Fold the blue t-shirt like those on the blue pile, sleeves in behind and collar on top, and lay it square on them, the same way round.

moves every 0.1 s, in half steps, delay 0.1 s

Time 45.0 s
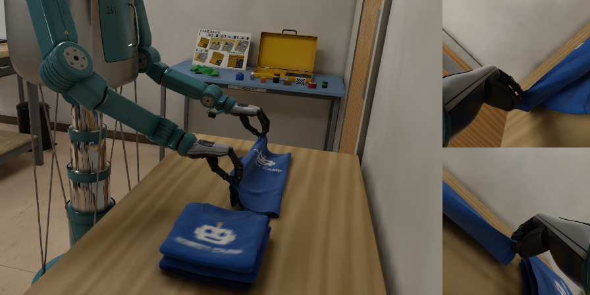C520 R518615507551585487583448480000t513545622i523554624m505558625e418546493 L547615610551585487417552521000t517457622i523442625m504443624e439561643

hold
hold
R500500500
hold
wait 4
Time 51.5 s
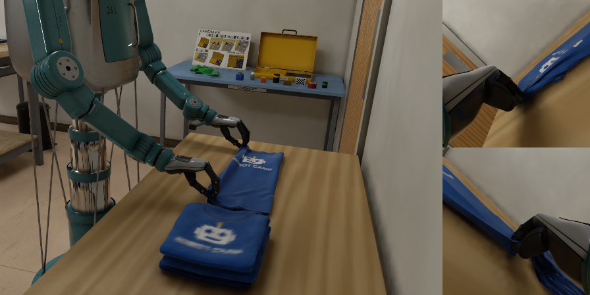C520 R504627510552585486582447479000t512544622i522554624m504558626e412551498 L531627613552585487418553521000t516457622i520442625m504443625e437561661

Rt504486502i498509501m500504499 L499498502t499513502i501495501m500494501
R498498499500498500500t504490502i499506501m500502500 L497498501t498511502i500496501m499496501
R497498501t501490501i500507500m500506500 L497498501t499509501i500493501m500494500
R497498501t500498500i500502500m500502500 L496498500t500502500i500499500m500499500
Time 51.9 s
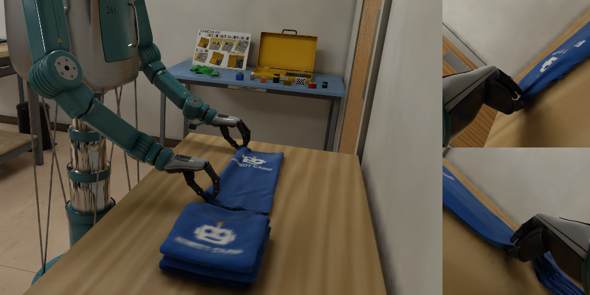C520 R504627510552585487582447479015t516532624i521562625m504561625e411550497 L531627614552585487418553521016t515469625i521438626m504438626e437561661

R495498502t499495500i501505500m500506500 L496498500t500505500i500495500m500495500
R495496502t499500500i500501500m500502500 L496498500t500500499i500500499m500499500
R493496502t499494500i500506500m500507500 L495496502t500505500i500494500m500494500
R493496502t500498500i500502500m500502500 L493494502t500501500i500499500m500499500
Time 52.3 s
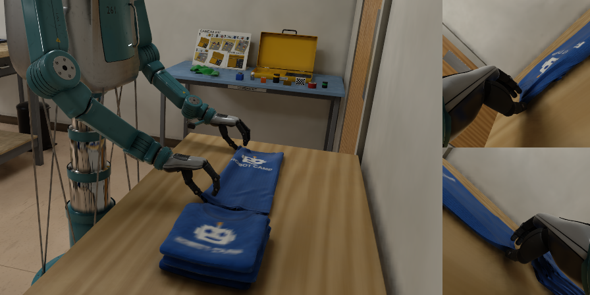C520 R503626511552585487582447480023t515528625i521566625m504566625e410550496 L530626614551585487418553521022t515472624i521435625m504434626e436561662

R490494503t500494500i500506500m500506500 L489494502t500506500i500493500m500494500
R486492503t500499500i500501500m500501500 L486492503499500502500t500502500i500498500m500499500
R482488504501500503500t500494500i500506500m500506500 L481488506501500503500t500507500i500493500m500493500
R479486505500500504500t500498500i500501500m500501500 L479486505501500503500t500501500i500499500m500499500
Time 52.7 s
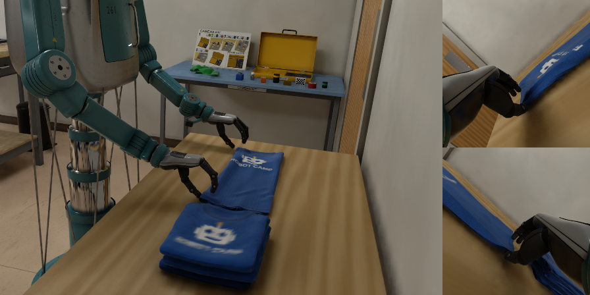C520 R500625511551585487582447479032t515524625i521570626m504571625e408550495 L527625615551585487417552521031t515476624i521430626m504430626e433561663

R479484505500500504500t500494500i500506500m500505500 L481484506500500504500t500506500i500494500m500494500
R482482504500500504500t500498500i500501500m500501500 L483482505500500504500t501501500i500499500m500499500
R487480501502500505500t500495500i500505500m500505500 L486478503500498504500t501505500i500495500m500495500e487498519
R490476503502500507500t500499500i500501500m500501500 L489476502502500507500t500501500i500499500m500499500e494496523
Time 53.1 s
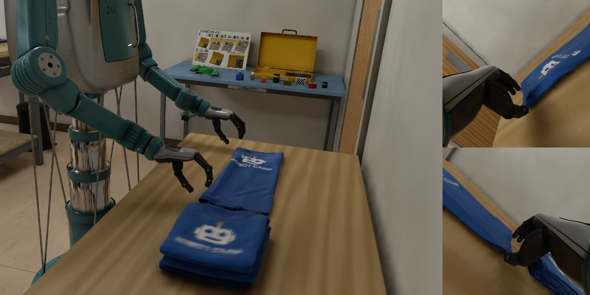C520 R496621512548587488584450479040t515519625i521575626m504574625e404548490 L523621616548587488416550521040t515480624i521426626m504426626e428561667

R493470502503500510500t500496500i500504500m500504500 L491470501503500510500t500505500i500496500m500496500e508490537
R493464502502500511500t500498500i500501500m500501500 L491464501504500512500t500502500i500499500m500499500
R493462502503500514500t500496500i500503500m500504500 L491462501503500514500t500504500i500496500m500496500
R495460502503500516500t500498500m500502500 L491460501503500516500t500501500i500499500m500499500
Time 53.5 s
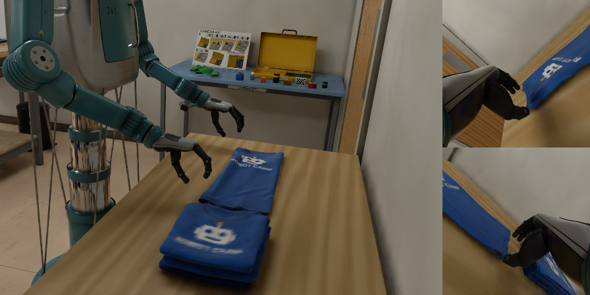C520 R494614513541590490588457478047t515516625i521578626m504578625e403544485 L521614616542590490412543522046t515484624i521423626m504423626e429559674

R496458500505500517500t501497500i500503500m501503500e511468470 L491458501503500516500t500503500i500497500m500497500
R496458500505500517500e513466471 L493460502505500517500
R496462500503500516500t500498500i500502500m500502500e512470474 L495462502505500517500t500503500i500497500m500497500
R496464500503500514500t500498500i500502500m500502500 L496464500503500516500
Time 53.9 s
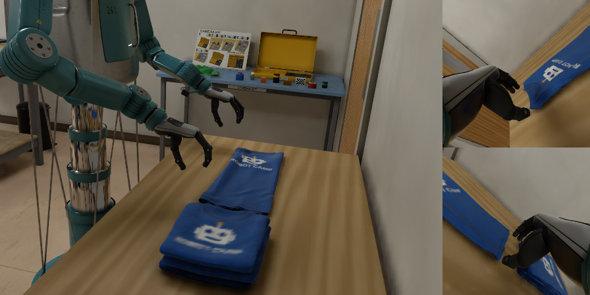C520 R492606513530595493592469477052t515513625i521580626m504581625e404538479 L519606617531595493408531523052t515486624i521420626m504420626e435555681

R497468501504500512500 L497466501501500513500
R497472501502500511500 L496472500502500511500
R498480499501500509500 L497482501504500508500
R499488502502500505500 L498488499502502505500
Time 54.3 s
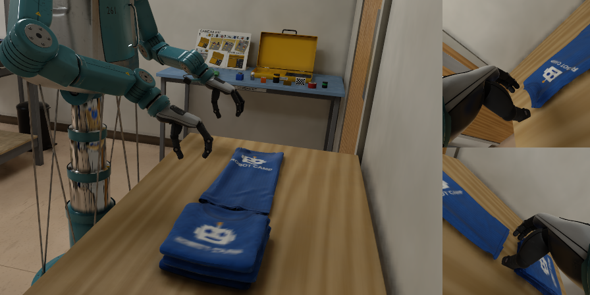C520 R491599513522597494595478476055t515512625i521582626m504582625e406533475 L517599617522597495405522523055t515488624i521418626m504418626e440553684

hold
hold
hold
B503500495
